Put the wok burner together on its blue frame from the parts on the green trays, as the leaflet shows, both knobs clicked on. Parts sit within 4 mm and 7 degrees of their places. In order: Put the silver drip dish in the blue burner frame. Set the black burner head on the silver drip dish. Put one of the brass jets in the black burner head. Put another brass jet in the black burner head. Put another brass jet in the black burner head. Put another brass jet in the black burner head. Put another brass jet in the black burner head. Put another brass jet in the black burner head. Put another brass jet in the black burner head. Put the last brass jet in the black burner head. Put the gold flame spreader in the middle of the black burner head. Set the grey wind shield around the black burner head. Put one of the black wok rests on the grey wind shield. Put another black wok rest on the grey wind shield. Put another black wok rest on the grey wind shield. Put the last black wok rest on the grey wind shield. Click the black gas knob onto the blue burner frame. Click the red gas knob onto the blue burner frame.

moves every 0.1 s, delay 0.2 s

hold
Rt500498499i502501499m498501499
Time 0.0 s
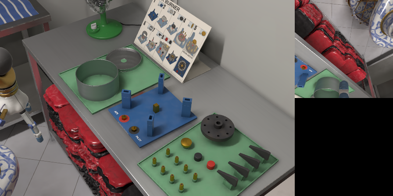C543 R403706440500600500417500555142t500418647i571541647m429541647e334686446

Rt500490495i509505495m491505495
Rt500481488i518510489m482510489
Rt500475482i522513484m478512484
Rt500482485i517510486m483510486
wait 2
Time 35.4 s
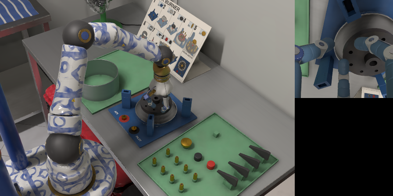C543 R515756509501600502464498593032t500477646i521512646m479511647e448653484

R510514451498507500500t500498501m498501501
R509521455499506500500
R508525462499505500500e518506501
R506526469499504500500e517509505
R504521479499503500500
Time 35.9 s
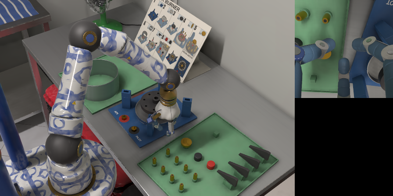C543 R519763487500600501474499596029t500477646i520511646m481511647e454650479

R502513487
R501506493500501500500
hold
R500500500
hold
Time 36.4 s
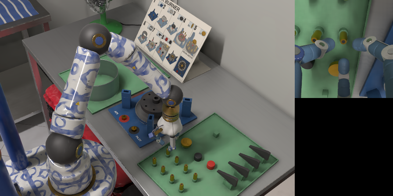C543 R521771478500600501477499597030t500477647i520511646m480511647e461653480

R500501500
R500506500
R500512500
R500517499
R500519500t500503500i498499500m503499500
R500517500t500505500i496498500m504497500
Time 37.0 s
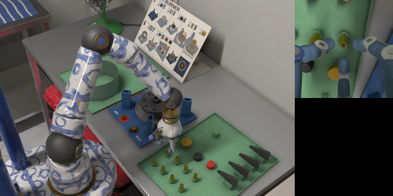C543 R521775478500600500477500597030t500477647i520511646m480511647e462655481

R499513500t500505500m505497500
R499507499t500505500i496498500m505497500
Rt500505500i496498500m505497500
Rt500505500i496498500m505497500
Rt500505500i496498500m505497500
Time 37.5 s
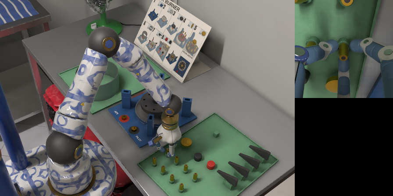C543 R520782478500600500477500597019t500483647i516509646m485508647e467658482

Rt500503500i496498500m501500499
Rt500500499i496498500
R500499500t500505498i496498498m507496497
R500494500t500510495i489494494m514491493
R500487501t500513494i487492491m517490491
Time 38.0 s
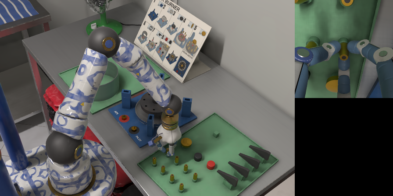C543 R520781478500600500477500597013t500486647i512507647m487508647e467658482

R500479504e486493499
R500474509
R500472523t500513493i486492491m516490490
R500473536t500514493i484491490m517489489
R500476545499499500500t500516491i482490488m519487487
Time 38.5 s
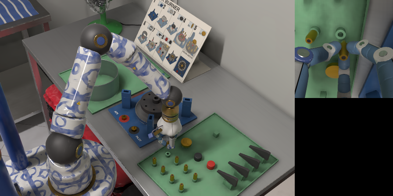C543 R520772481500600501478499597010t500487647i511506646m489507647e462655481

R500478548i482489488m520487486
R500484550t500516491e490510516
R500489551501499500500e493514518
R500495552e497517519
R500498552501499500500e501519519
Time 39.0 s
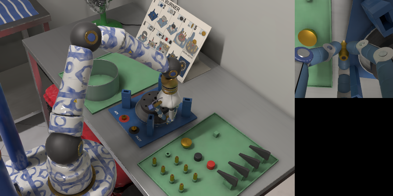C543 R521760505501600499477501597009t500487646i511506646m490506647e453656486

R499500553e503521519
R500500552501499500500e504523518
R500501548e506523517
R500502541e507521514
R500503529
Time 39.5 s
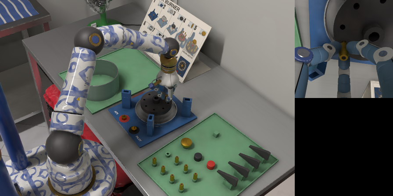C543 R521759533500600499475501597009t500487646i511506646m490507647e453667497

R500504518
R500503508501499500500
Rt500511494i487493492m513489491
R501499500501500500500
hold
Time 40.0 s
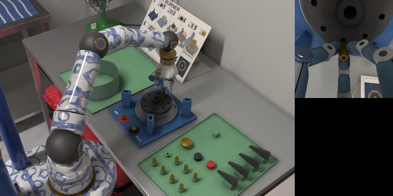C543 R520761545500600500474500597009t500487646i511506646m489506647e456675502

R501500500t500512494
R501504500
R501507500
R501509499
R501509499
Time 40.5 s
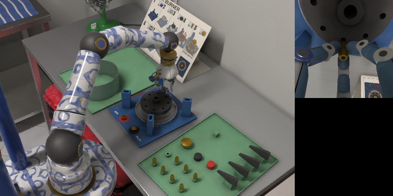C543 R521762545500600500474500597010t500487646i511506646m489506647e456675502

R500509500
R500508500
hold
hold
Ri488492492
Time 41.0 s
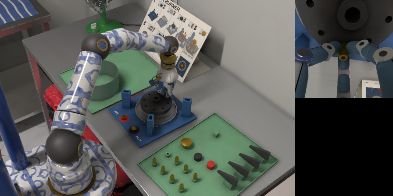C543 R521767545500600500474500597010t500487646i511506646m489506647e457677502

hold
R500500500t500509496i491494495m510492494
Rt500503498i497498498m504497498
R500499500t500499500i500501500m499500500
Rt500499500i501501500m499501500
Rt500499500i501501500m498501500
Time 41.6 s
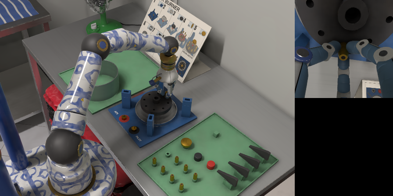C543 R521766545500600500474500597012t500486647i512506646m488506647e457677502

Rt500498500i502501500
Rt500495500i504502500m495503500
Ri504503500
Rm496502500
hold
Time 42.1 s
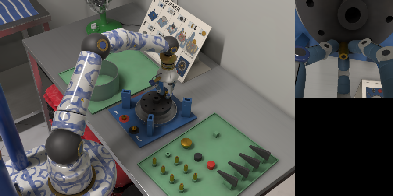C543 R521766545500600500474500597019t500482647i515508646m485508647e457677502

hold
hold
R500492500
R500483499t500498500i503501501m498502500
R499479495t500497500
R498480488e493487494
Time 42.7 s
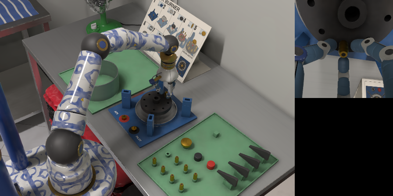C543 R521763545501600501474500597025t500480647i517510646m482510647e457675502

R495485474500501500500
R493491460500502500500
R491495451499502500500
R491497447499502501500
R491498446499503501500e490475478
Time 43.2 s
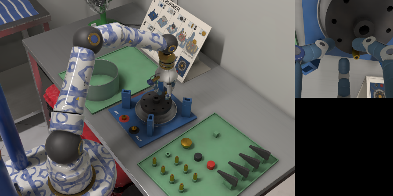C543 R518756529501600501476499597030t500477647i519511647m480512647e451663494

R491498446499503500500e490478478
R490499446499502500500e492479476
R490500446499502500500e495480475
R492504447498502500500
R492509449498502500500
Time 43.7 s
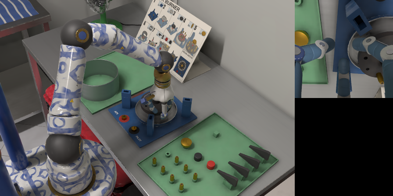C543 R513756500501600502481498598030t500477647i520511647m480512647e447650481

R492517451499502501500
R492524453499503501500
R493526458
R493523464499502500500e513502498
R495517473
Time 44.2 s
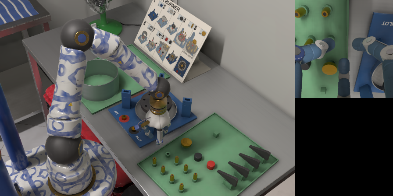C543 R509766475500600501485499599030t500477647i520511647m480512647e451646472

R497511482
R499505491
hold
R500500500
hold
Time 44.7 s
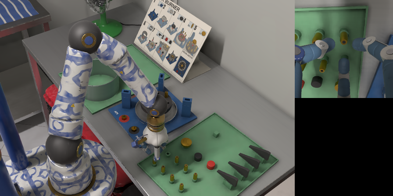C543 R507771467500600501486499599030t500477647i520511647m480512647e455646472

hold
hold
R500506500
R500512500
R500517500
R499519501t500503500i497498500m503498500
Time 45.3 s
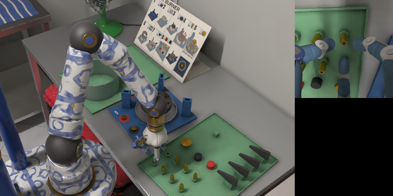C543 R507774467500600500486500599030t500477647i520511647m480512647e457648473

R499517500t500506500i495497500m505497500
R500512500
R500506500t500506500i494497500m505497500
R500502500t500506500i494497500m505497500
Rt500506500i494497500m505497500
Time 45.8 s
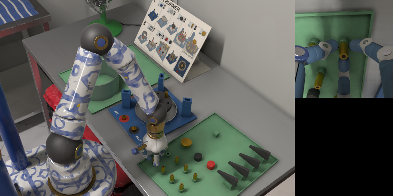C543 R507781467500600500486500599020t500482647i515509647m484509647e463651475

Rt500506499i494497499m506497499
Rt500504498i495497497m506497497
Rt500509495i487492492m513492492
Rt500515491i480488486m520488486
Rt500516490i479488485m521488485
R500496500t500516491m520488486
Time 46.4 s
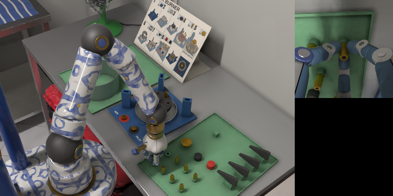C543 R507782467500600500486500599011t500487647i511507647m488507647e463651475

R500491500
R500483502t500515492
R501476505e479490496
R501471515500499500500e474491497
R501469528500497500500e473493499
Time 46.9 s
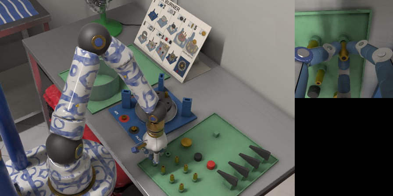C543 R507778467500600500486500599009t500488646i510506647m489506647e460649474

R503467538500496500500
R503467543500496500500
R503470544500496500500
R502472546500496500500
R503478548500496500500
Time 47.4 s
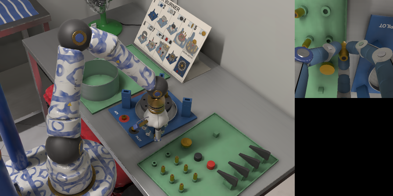C543 R508759485500600501481500598009t500488646i510506647m489506646e445645473

R503486551500496501500e496513522
R503494553500495501500e500518527
R503500554501495500500e503519527
R503503553501495500500e505521526
R503504553501495500500e507523525
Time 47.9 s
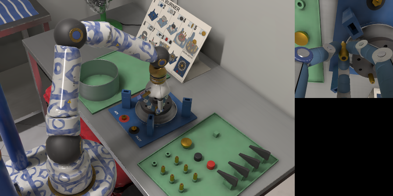C543 R510751508500600499474501596009t500488646i510506647m489506646e443650481

R504506554501495500500e509526524
R504506554502495500500e511527524
R503509549502496500500
R502513542501496500500
R502516530501497500500
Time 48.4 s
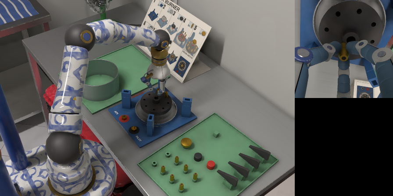C543 R512753536500600499465501594009t500488646i510506647m489506646e447664495

R502517516
R501512505
R500506500
hold
hold
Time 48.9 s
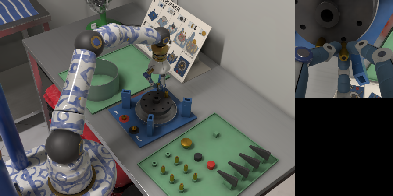C543 R512761550500600500461500592009t500488646i510506647m489506646e452674502

R501499500
R501501500
R501506500
R500509500
R500509500
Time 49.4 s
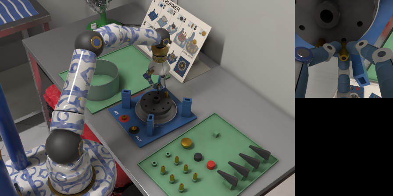C543 R513761550500600500461500592009t500488646i510506647m489506646e452674502

R500509500
R500509500
R500506500
hold
hold
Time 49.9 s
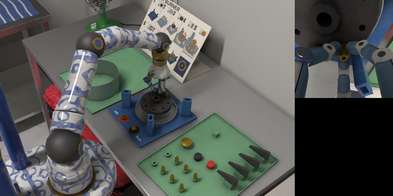C543 R513766550500600500461500592009t500488646i510506647m489506646e453676503

R500500500
hold
Rt500508496i490493494m511494494
Rt500501500i499500500m501500500
Rt500499500i501500500m499500500
R500499500t500499500i501501500m499501500
Rt500498499i501501499m498501499
Rt500498499i502501499m498501499
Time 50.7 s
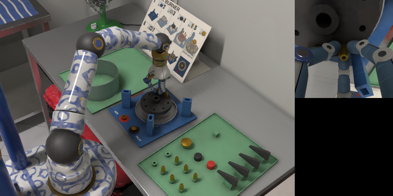C543 R513767550500600500461500592012t500486647i512507647m488507647e453676503

Rt500494499i505503499m495503499
Rt500495500m496502500
hold
Rt500499501
hold
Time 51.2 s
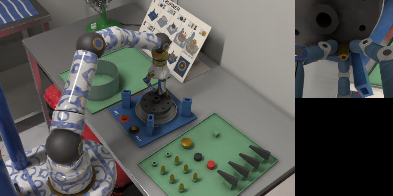C543 R513766550500600500461500592022t500481646i516509646m484510646e453676503

hold
R500491500
R500483499t500497500i503501500m497502500e496494497
R501479494500501500500e495491495
R502480487500503500500
R506486473500506500500
